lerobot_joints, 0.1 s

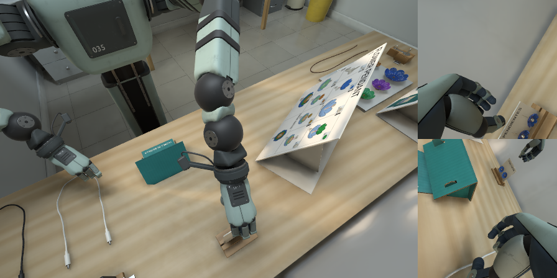R joints 132 19 -17 141 -36 29 -70, 364 -209 82, 1 0 -100, 85 53 1, 22, tips 13 16 91, 14 64 91, 6 36 62, -8 34 56. L joints 109 8 46 64 30 -1 -36, 692 69 156, 11 -2 -99, -97 22 -11, 19, tips 13 -23 105, 17 -55 105, 3 -55 105, -10 -56 102. Torso joints 741. Base. Camera 764 -5 608, -52 23 -82, 47 88 -5
{"right_j1.pos": 132.2, "right_j2.pos": 18.8, "right_j3.pos": -17.0, "right_j4.pos": 141.2, "right_j5.pos": -36.2, "right_j6.pos": 29.4, "right_j7.pos": -70.1, "right_grip.pos": 27, "right_thumb_x.pos": 13.5, "right_thumb_y.pos": 15.5, "right_thumb_z.pos": 90.5, "right_index_x.pos": 13.7, "right_index_y.pos": 63.6, "right_index_z.pos": 91.3, "right_middle_x.pos": 5.7, "right_middle_y.pos": 36.2, "right_middle_z.pos": 61.9, "right_ring_x.pos": -8.4, "right_ring_y.pos": 34.0, "right_ring_z.pos": 55.7, "left_j1.pos": 108.8, "left_j2.pos": 8.3, "left_j3.pos": 45.9, "left_j4.pos": 63.6, "left_j5.pos": 30.4, "left_j6.pos": -0.7, "left_j7.pos": -36.3, "left_grip.pos": 24, "left_thumb_x.pos": 12.5, "left_thumb_y.pos": -23.3, "left_thumb_z.pos": 104.8, "left_index_x.pos": 17.5, "left_index_y.pos": -55.1, "left_index_z.pos": 105.2, "left_middle_x.pos": 3.0, "left_middle_y.pos": -55.4, "left_middle_z.pos": 105.3, "left_ring_x.pos": -10.4, "left_ring_y.pos": -55.9, "left_ring_z.pos": 102.1, "t1.pos": 741.1, "forward.pos": 0.0, "left.pos": 0.0, "turn_left.pos": 0.0}

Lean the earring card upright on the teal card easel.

{"right_j1.pos": 132.0, "right_j2.pos": 17.9, "right_j3.pos": -16.3, "right_j4.pos": 140.7, "right_j5.pos": -35.7, "right_j6.pos": 29.4, "right_j7.pos": -68.8, "right_grip.pos": 27, "right_thumb_x.pos": 13.4, "right_thumb_y.pos": 15.3, "right_thumb_z.pos": 90.5, "right_index_x.pos": 13.7, "right_index_y.pos": 63.6, "right_index_z.pos": 91.3, "right_middle_x.pos": 5.7, "right_middle_y.pos": 36.2, "right_middle_z.pos": 62.0, "right_ring_x.pos": -8.4, "right_ring_y.pos": 34.2, "right_ring_z.pos": 55.3, "left_j1.pos": 108.2, "left_j2.pos": 8.2, "left_j3.pos": 45.7, "left_j4.pos": 62.4, "left_j5.pos": 30.1, "left_j6.pos": -1.3, "left_j7.pos": -36.7, "left_grip.pos": 24, "left_thumb_x.pos": 12.7, "left_thumb_y.pos": -23.1, "left_thumb_z.pos": 104.8, "left_index_x.pos": 17.1, "left_index_y.pos": -55.4, "left_index_z.pos": 105.1, "left_middle_x.pos": 3.0, "left_middle_y.pos": -55.3, "left_middle_z.pos": 105.4, "left_ring_x.pos": -10.4, "left_ring_y.pos": -55.8, "left_ring_z.pos": 102.1, "t1.pos": 741.0, "forward.pos": -0.5, "left.pos": -0.7, "turn_left.pos": 0.0}
